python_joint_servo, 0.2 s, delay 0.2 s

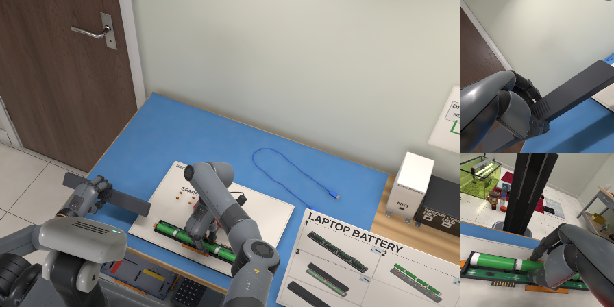R joints 65 10 -66 51 96 -102 -102, 499 1 33, -8 -20 -98, -93 37 -1, 5, tips 16 31 124, 25 59 125, 6 45 63, -14 43 57. L joints -20 62 -19 100 -96 -25 153, 515 342 76, 71 -3 -71, -71 1 -71, 33, tips 17 -22 123, 26 -72 125, 6 -72 125, -14 -42 57. Torso joints 693. Base. Camera -197 -337 1409, 59 23 -78, 38 -92 2
right.servo_j([1.131, 0.168, -1.149, 0.889, 1.680, -1.773, -1.786])
right.gripper.move(0.005)
right.move_thumb(0.016, 0.031, 0.124)
right.move_index(0.025, 0.059, 0.125)
right.move_middle(0.006, 0.045, 0.063)
right.move_ring(-0.014, 0.043, 0.057)
left.servo_j([-0.341, 1.078, -0.335, 1.753, -1.672, -0.430, 2.672])
left.gripper.move(0.033)
left.move_thumb(0.017, -0.022, 0.123)
left.move_index(0.026, -0.072, 0.125)
left.move_middle(0.006, -0.072, 0.125)
left.move_ring(-0.014, -0.042, 0.057)
torso.move(0.693)
base.move(0.000, 0.000, 0.000)

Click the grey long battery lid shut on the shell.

right.servo_j([1.130, 0.147, -1.153, 0.847, 1.670, -1.765, -1.810])
right.gripper.move(0.000)
right.move_thumb(0.019, 0.043, 0.121)
right.move_index(0.024, 0.049, 0.121)
right.move_ring(-0.013, 0.043, 0.057)
left.servo_j([-0.338, 1.076, -0.336, 1.750, -1.671, -0.428, 2.671])
left.gripper.move(0.019)
left.move_thumb(0.022, -0.061, 0.108)
left.move_index(0.024, -0.051, 0.119)
left.move_middle(0.006, -0.052, 0.117)
left.move_ring(-0.013, -0.042, 0.057)
